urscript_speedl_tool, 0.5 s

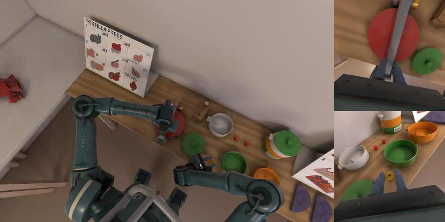R 229 863 78, 76 58 30, 37 0 -93, 27. L 7 831 234, 1 100 2, 92 0 -38, 18. Base. Camera 923, 2 93 37, 100 -2 0

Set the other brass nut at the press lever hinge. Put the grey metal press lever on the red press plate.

speedl(in_tool([0.000, 0.000, 0.000, 0.00, 0.00, 0.00]), a=5) # right
rq_move(254) # right
speedl(in_tool([-0.001, 0.000, 0.005, 0.01, 0.00, 0.02]), a=5) # left
rq_move(255) # left
set_base([0.000, 0.000, 0.000])
